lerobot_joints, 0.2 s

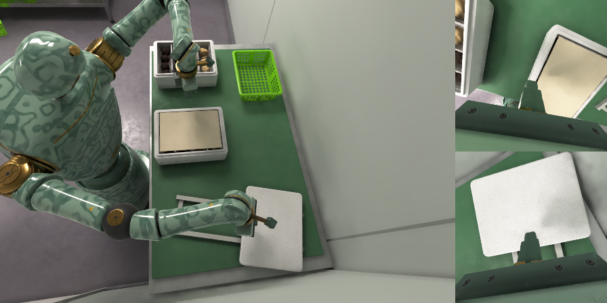R joints 111 11 -93 39 -117 84 -3, 774 -154 94, 40 6 -91, 13 -99 -1, 0. L joints 144 53 -108 122 151 -109 130, 426 225 161, 1 -1 -100, 50 -87 1, 0. Torso joints 204. Base. Camera 647 -308 921, -3 42 -91, 96 25 9
{"right_j1.pos": 110.8, "right_j2.pos": 11.2, "right_j3.pos": -92.6, "right_j4.pos": 38.7, "right_j5.pos": -117.5, "right_j6.pos": 84.1, "right_j7.pos": -2.8, "right_grip.pos": 0, "left_j1.pos": 143.6, "left_j2.pos": 53.4, "left_j3.pos": -108.0, "left_j4.pos": 121.9, "left_j5.pos": 151.4, "left_j6.pos": -109.3, "left_j7.pos": 130.0, "left_grip.pos": 0, "t1.pos": 203.9, "forward.pos": 0.0, "left.pos": 0.0, "turn_left.pos": 0.0}

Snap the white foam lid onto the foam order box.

{"right_j1.pos": 109.7, "right_j2.pos": 11.4, "right_j3.pos": -92.6, "right_j4.pos": 39.3, "right_j5.pos": -117.7, "right_j6.pos": 82.9, "right_j7.pos": -2.0, "right_grip.pos": 0, "left_j1.pos": 143.6, "left_j2.pos": 53.5, "left_j3.pos": -108.0, "left_j4.pos": 121.9, "left_j5.pos": 151.4, "left_j6.pos": -109.3, "left_j7.pos": 130.0, "left_grip.pos": 0, "t1.pos": 204.0, "forward.pos": 0.1, "left.pos": -0.1, "turn_left.pos": 0.0}
